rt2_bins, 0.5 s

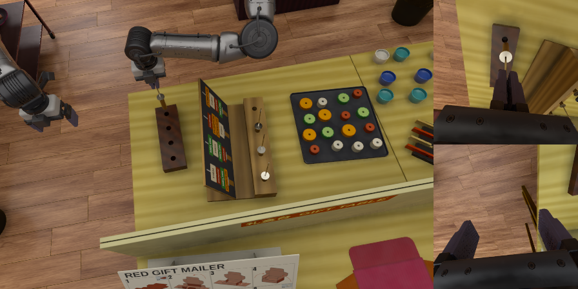R 376 -413 287, 0 0 -100, 0 100 0, 94. L 252 -122 243, 0 0 -100, 0 100 0, 4. Base. Camera 877 36 1047, -41 1 -91, 15 99 -5

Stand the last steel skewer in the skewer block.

0 128 128 128 128 128 128 0 134 167 215 128 128 128 255 128 128 128
